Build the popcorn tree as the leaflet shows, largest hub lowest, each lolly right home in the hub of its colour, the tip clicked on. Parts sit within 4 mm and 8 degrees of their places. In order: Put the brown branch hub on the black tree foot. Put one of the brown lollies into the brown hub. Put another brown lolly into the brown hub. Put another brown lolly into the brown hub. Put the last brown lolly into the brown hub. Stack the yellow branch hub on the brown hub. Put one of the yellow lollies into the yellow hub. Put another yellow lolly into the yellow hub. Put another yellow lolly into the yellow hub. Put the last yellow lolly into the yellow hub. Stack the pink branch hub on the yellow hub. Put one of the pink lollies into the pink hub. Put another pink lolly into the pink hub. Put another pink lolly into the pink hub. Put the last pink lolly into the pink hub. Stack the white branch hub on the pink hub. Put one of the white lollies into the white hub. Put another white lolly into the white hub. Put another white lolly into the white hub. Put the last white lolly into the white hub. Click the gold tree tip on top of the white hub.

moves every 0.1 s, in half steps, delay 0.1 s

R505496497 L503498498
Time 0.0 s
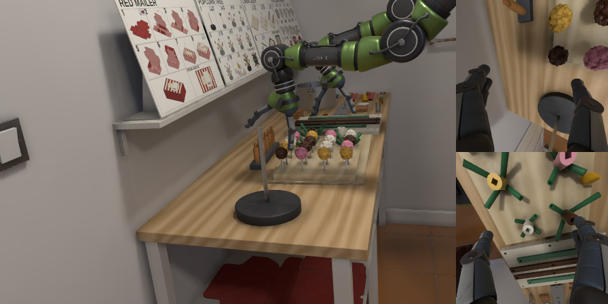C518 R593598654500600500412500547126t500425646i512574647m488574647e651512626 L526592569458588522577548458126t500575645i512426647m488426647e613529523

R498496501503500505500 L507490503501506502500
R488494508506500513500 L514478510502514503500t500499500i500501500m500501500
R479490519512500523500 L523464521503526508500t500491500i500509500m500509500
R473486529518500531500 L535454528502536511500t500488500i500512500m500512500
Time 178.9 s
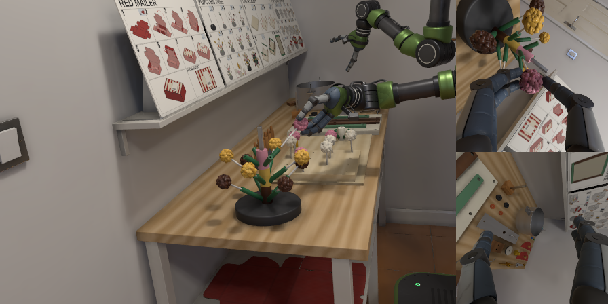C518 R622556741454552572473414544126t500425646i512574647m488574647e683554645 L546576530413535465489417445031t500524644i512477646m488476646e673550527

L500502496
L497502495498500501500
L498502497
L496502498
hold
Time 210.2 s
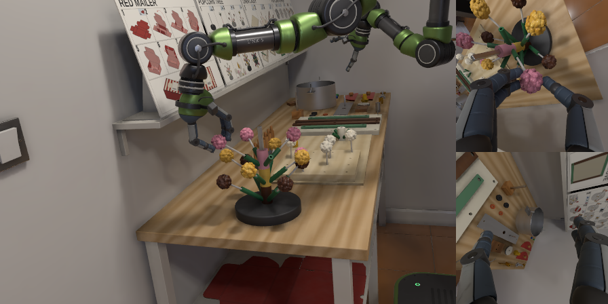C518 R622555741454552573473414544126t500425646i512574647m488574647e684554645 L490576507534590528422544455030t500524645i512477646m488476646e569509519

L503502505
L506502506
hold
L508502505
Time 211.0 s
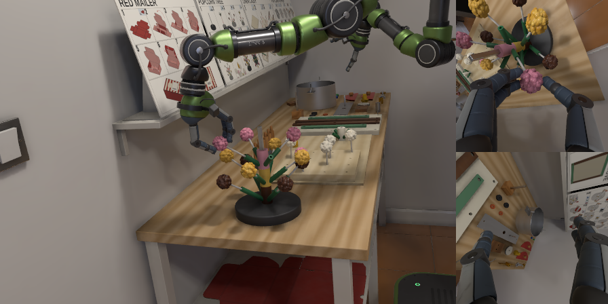C518 R622555741454552572473414544126t500425646i512574647m488574647e684554645 L491577508534590528422544455030t500524645i512477646m488476646e570510519

hold
L512504504
L519510507
L525516510500498500500
L528516510
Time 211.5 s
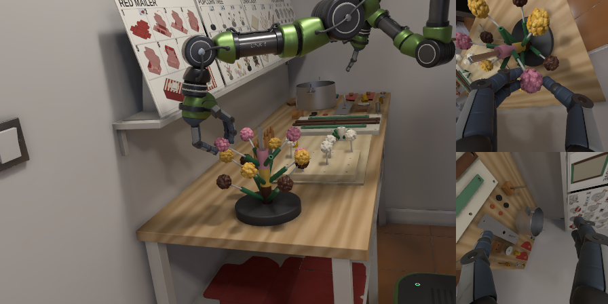C518 R622556741454552572473414544126t500425646i512574647m488574647e684554645 L492578508534590528422543455030t500524645i512477646m488476646e571512520

L527516509
L524514508
hold
hold
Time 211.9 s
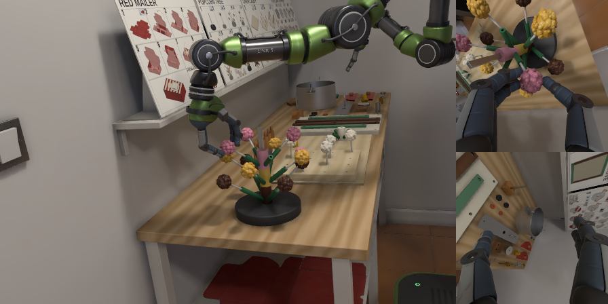C518 R622555741454552572473414544126t500425646i512574647m488574647e684554645 L496581509533590528423543454030t500524645i512477646m488476646e575517521

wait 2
Lt500492498i500507498m500506498
L504498502t500497500i500502500m500502500
Lt500501500i500499500m500499500
Lt500502500i500498500m500498500
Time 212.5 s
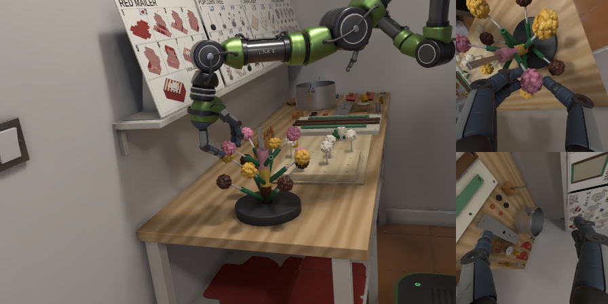C518 R622555741454552573473414544126t500425646i512574647m488574647e684554645 L496581509533590528423543454032t500525645i512477646m488476646e575518521

Lt500503500i500496500m500496500
L503498501t500503500i500496500m500496500
Lt500505500i500494500m500494500
Li500495500
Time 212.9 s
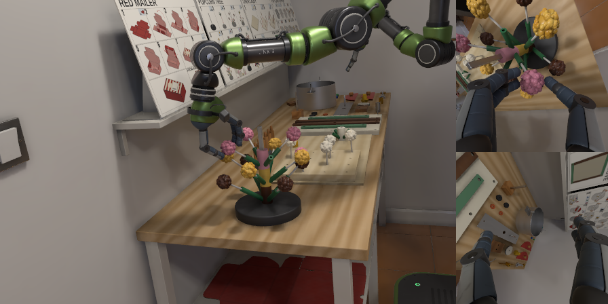C518 R622556741454552572473414544126t500425646i512574647m488574647e684554645 L496581510534590528423544454039t500529645i512473646m488472646e575518521

Lt500503500
Li500498500
Lt500501500
hold
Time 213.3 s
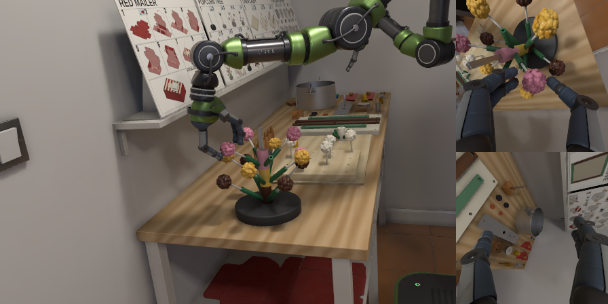C518 R622555741454552572473414544126t500425646i512574647m488574647e684554645 L496581509534590528423544454047t500532645i512469646m488469646e575518521

hold
hold
L494476494
L488454493498500501500t500502500i500497500m500497500
L487430509495500510500
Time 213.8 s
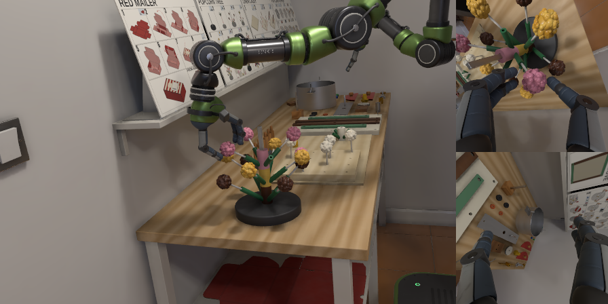C518 R622556741454552572473414544126t500425646i512574647m488574647e684554645 L496581509534590528423544454047t500533645i512469646m488469646e575518521

L496418531491500520500t500502500
L522422564490494528500
L550432589490488533500
L577454605492480531500
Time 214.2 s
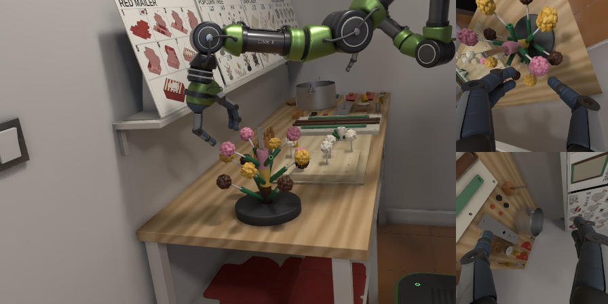C518 R622555740454552573473414544126t500425646i512574647m488574647e684554645 L494570512526593525420536452052t500535645i512466646m488466646e578522523

L594474613496478531500
L605494611500476526500
L610510608505478523500
L613520601509482518500
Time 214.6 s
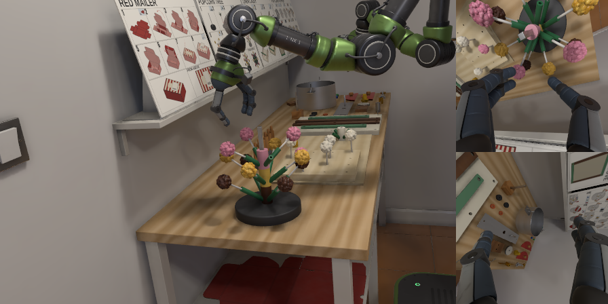C518 R622556741454552573473414544126t500425646i512574647m488574647e684554645 L505565528507597524421520443052t500535645i512466646m488466646e595538532

L613530598511486514500
L612538592513488509500
L612546589514492503500
L608558583516494495500
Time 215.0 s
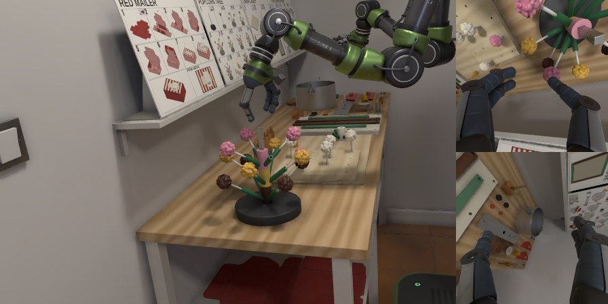C518 R622556741454552572473414544126t500425646i512574647m488574647e683554645 L521569543496596528424516436052t500535645i512466646m488466646e615549538

L603570579515496490500
L590586570514496481500
L576600563513496475500
L556608550509496470500
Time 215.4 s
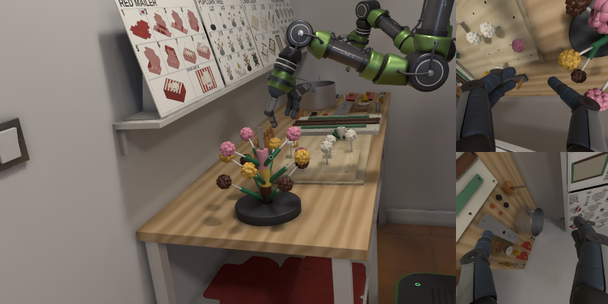C518 R622556741454552572473414544126t500425646i512574647m488574647e683554645 L537579556498594535427523435052t500535645i512466646m488466646e631553539

L538606537508496469500
L526594526505496475500
L519576519504498483500
L513552513
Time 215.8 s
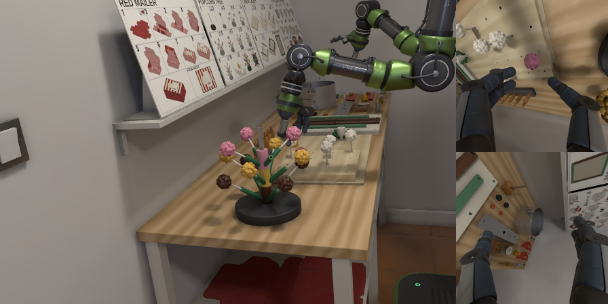C518 R622556741454552572473414544126t500425646i512574647m488574647e683554645 L545595563512591539433537435052t500535645i512466646m488466646e634553540

L510530508
hold
hold
L503502501
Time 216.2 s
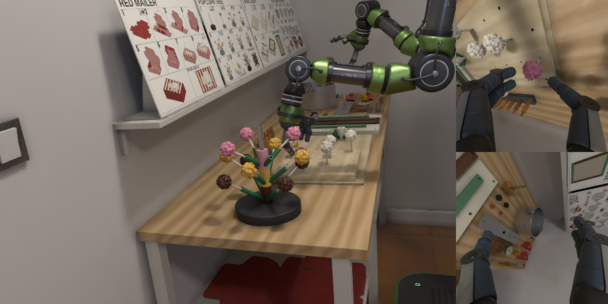C518 R622556741454552572473414544126t500425646i512574647m488574647e683554645 L546601565515590540435539435052t500535645i512466646m488466646e634553540

hold
L502500499
hold
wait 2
L501500497
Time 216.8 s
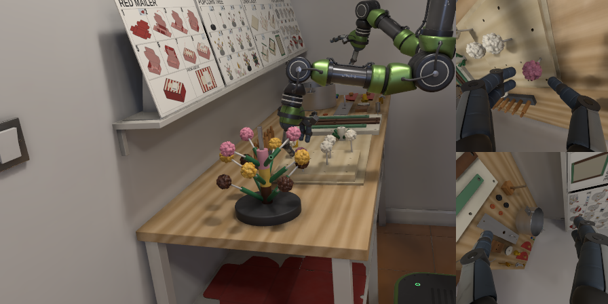C518 R622556741454552572473414544126t500425646i512574647m488574647e683554645 L546602565515590540435539435052t500535645i512466646m488466646e634553540

L500500496
hold
L501500497
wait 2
L505514504
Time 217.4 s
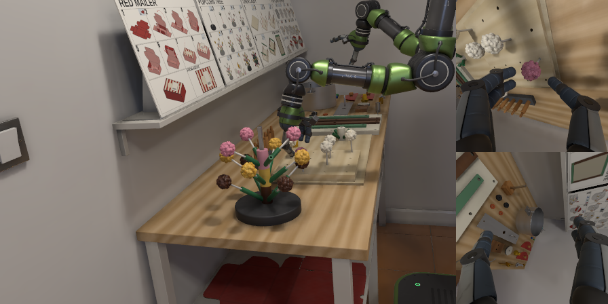C518 R622556741454552572473414544126t500425646i512574647m488574647e683554645 L546602565515590540435539435052t500535645i512466646m488466646e634553540

L508528509t500496500i500503500m500504500
L513538513t500497500i500501501m500501501
L513538513t500494499i500504500m500504500
L511530510t500499500i500500501m500500501
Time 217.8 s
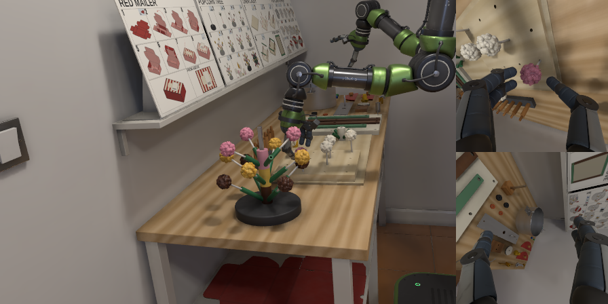C518 R622556741454552572473414544126t500425646i512574647m488574647e683554645 L547606566515590540435539435048t500532645i512468646m488468646e635553540

Lt500496500i500503500m500503500
Lt500500501i500502500m500502500
Lt500497500m500503500
Lt500497500i500503500m500503500
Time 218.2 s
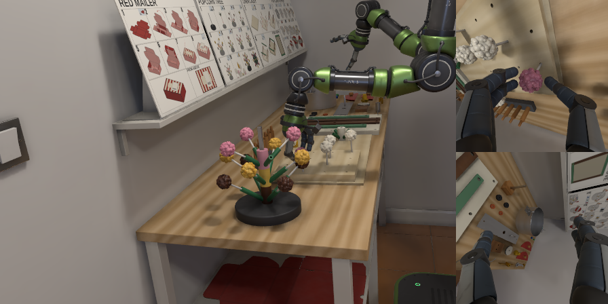C518 R622556741454552572473414544126t500425646i512574647m488574647e683554645 L548609567515590540435539435042t500529645i512470646m488470647e636553540

Lt500495500i500510500m500510500
Lt500495500i500510500m500505500
Lt500498500i500505500m500501500
Lt500497499i500500499m500501499
Lt500493498i500502499m500505499
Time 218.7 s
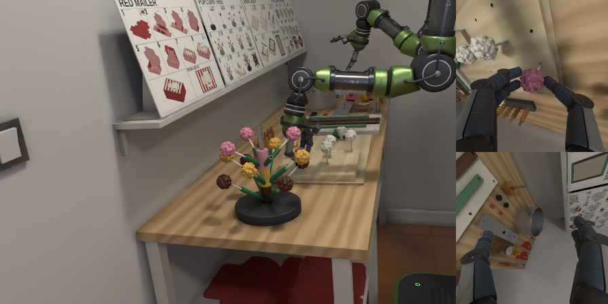C518 R622556741454552572473414544126t500425646i512574647m488574647e683554645 L548609567515590540435539435034t500527646i512476647m488475647e636553540

Li500503499
Li500504499m500505499
Li500505499m500506499
Lt500494499i500506499
